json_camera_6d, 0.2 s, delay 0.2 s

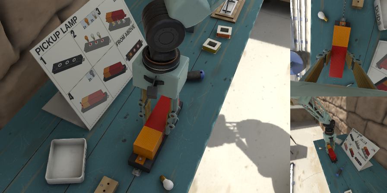R 38 74 924, 0 67 74, -91 -31 28, 57. Camera 801, 0 -67 -75
{"arm": {"position": [0.038, 0.074, 0.924], "rotation": [-0.423, 0.673, -0.606, -0.906, -0.314, 0.283], "gripper": 0.057}}

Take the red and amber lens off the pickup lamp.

{"arm": {"position": [0.038, 0.059, 0.907], "rotation": [-0.423, 0.674, -0.606, -0.906, -0.314, 0.283], "gripper": 0.044}}
